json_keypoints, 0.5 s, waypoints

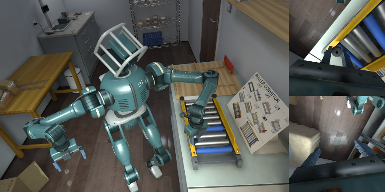R 279 -420 202, 0 0 -100, 0 100 0, 110. L 462 175 133, 0 -1 -100, 0 100 -1, 30. Base. Camera 964 -299 972, -73 32 -61, 48 87 -12
{"right": {"points": [278.8, -420.0, 321.7, 278.8, -485.0, 201.7, 278.8, -355.0, 201.6]}, "left": {"points": [461.9, 175.6, 253.4, 461.9, 199.8, 133.2, 462.0, 149.7, 133.6]}, "base": [0.0, 0.0, 0.000]}

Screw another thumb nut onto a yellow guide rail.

{"right": {"points": [278.1, -419.1, 321.7, 278.1, -484.1, 201.6, 278.1, -354.1, 201.7]}, "left": {"points": [488.8, 149.5, 237.2, 491.0, 158.9, 117.2, 488.9, 139.0, 117.2]}, "base": [-0.2, 0.2, 0.000]}
